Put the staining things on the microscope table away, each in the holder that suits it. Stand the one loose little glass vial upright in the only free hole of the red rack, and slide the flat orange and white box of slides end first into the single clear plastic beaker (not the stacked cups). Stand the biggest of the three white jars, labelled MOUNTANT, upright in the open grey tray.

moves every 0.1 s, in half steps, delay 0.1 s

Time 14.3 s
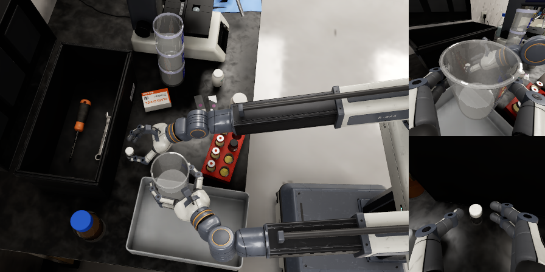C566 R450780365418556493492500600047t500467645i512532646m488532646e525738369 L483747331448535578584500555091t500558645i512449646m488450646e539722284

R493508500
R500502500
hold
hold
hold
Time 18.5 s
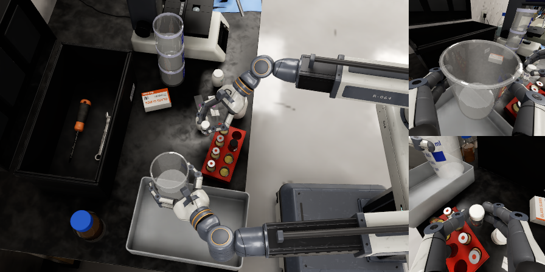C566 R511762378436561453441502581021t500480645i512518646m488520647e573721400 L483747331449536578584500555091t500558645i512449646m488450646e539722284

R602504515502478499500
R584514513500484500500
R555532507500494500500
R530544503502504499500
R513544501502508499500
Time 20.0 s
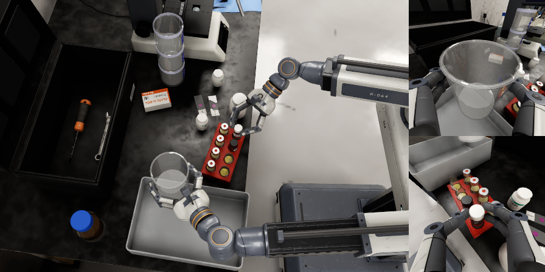C566 R535777382440562449435500576021t500480645i512518646m488520647e593730403 L483747331449536578584500555091t500558645i512449646m488450646e539722284

R503518500500504500500
R502516499500504500500
R502514499500504500500
hold
hold
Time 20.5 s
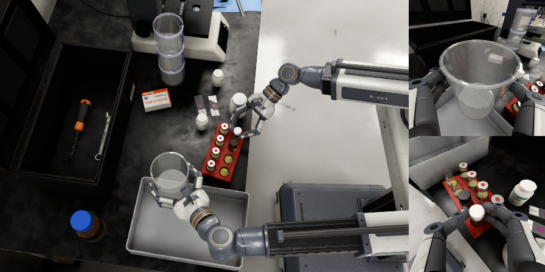C566 R535782381438562451438500578021t500480645i512518646m488520647e594734402 L483747331449536578584500555091t500558645i512449646m488450646e539722284

hold
R503498500t500503499i500498499m500496499
Rt500499500i500499500m500499500
Rt500499500i500502500m500502500
Rt500498500i500503500m500503500
Rt500498500i500504500m500503500
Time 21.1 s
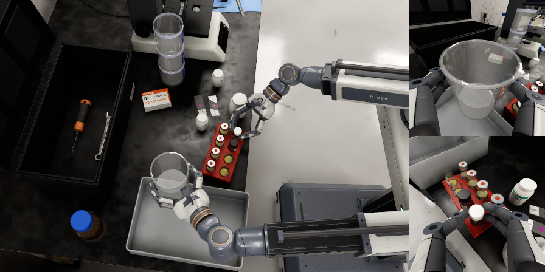C566 R535782382438562451438500578024t500479645i512518646m488521647e594735402 L483747331449536578584500555091t500558645i512449646m488450646e539722284

Rt500498500
Rt500498500i500503500
hold
Rt500499500
Rt500499500
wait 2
R500482500500498500500i500501500
R500466500500494500500
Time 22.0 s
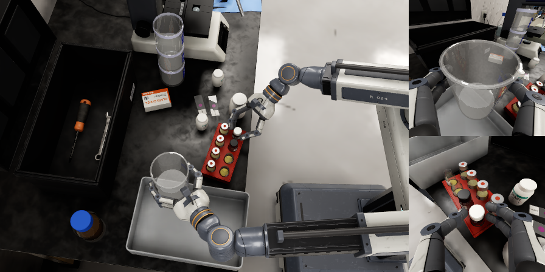C566 R535782381438562451438500578031t500475645i512523646m488523647e594735402 L483747331449536578584500555091t500558645i512449646m488450646e539722284

R500446500500488500500
R494436502500488500500t500496500i500505500m500505499 L503498500501500502500
R471446511502496499500t500487500i500513500m500513499 L502496506499500506500
R445466523503508498500t500480500i500520500m500521500 L502494513497500510500
R422486532505520496500t500482500i500518500m500518500 L502492523495500516500
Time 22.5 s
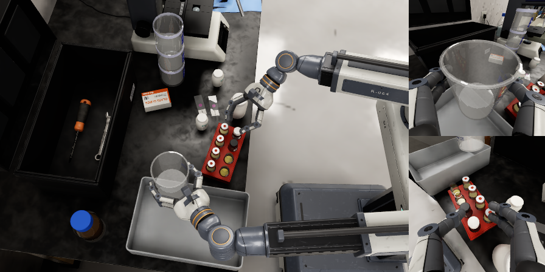C566 R531769383442563448434500575046t500467645i512531646m488531646e590725405 L483747332448535578584502555091t500558645i512449646m488450646e539723284

R408500537506530495500m500512500 L502492533493500525500
R401508540509532496500 L499492540491502531500
R401512540508532497500 L498494541490502534500
R403512543508534497500 L496500542489500535500
R406514544508534497500 L495504541489500535500
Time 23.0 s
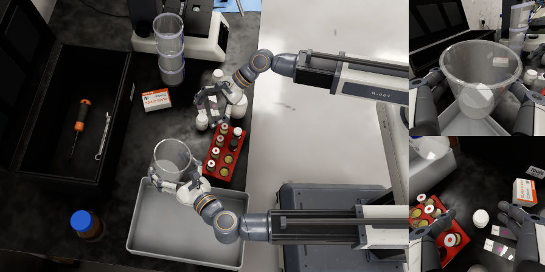C566 R506771394434568468454498589076t500453645i512546646m488546646e571724405 L482746341441527576580527553091t500558645i512449646m488450646e542725292

R406514544506532498500 L494506539490500534500
R404516545506532498500 L493508535491500536500
R405518547506534498500 L493512535491500536500
R407518545507532500500 L492512533490502537500
R413518541507530500500 L491516531489502535500
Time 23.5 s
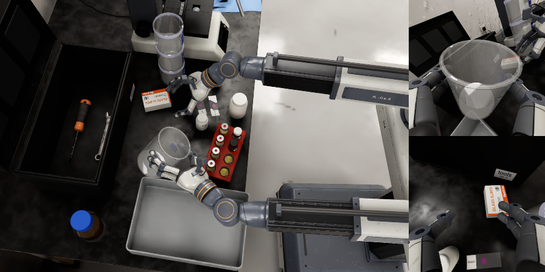C566 R480776407430571492482494598076t500453645i512546646m488546646e549727405 L479749351434513574567555550091t500558645i512449646m488450646e544734301

R424516538506526501500 L490518530491500536500
R444510528503520500500 L487520529491500536500
R464506519503514500500 L488522528491502536500
R484500509 L488520524492502533500
L489520523492500530500
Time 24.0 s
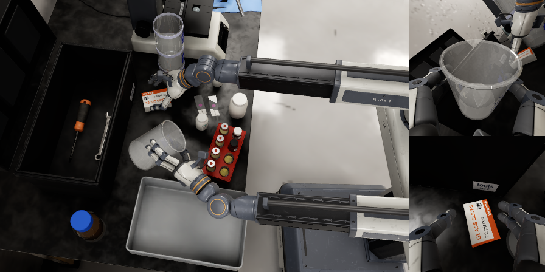C566 R464780415430571507500490600076t500453645i512546646m488546646e531731404 L476754359433497575546577544091t500558645i512449646m488450646e540746308

L493512517494500522500
L497508510496500515500
L500502503
R502498499
hold
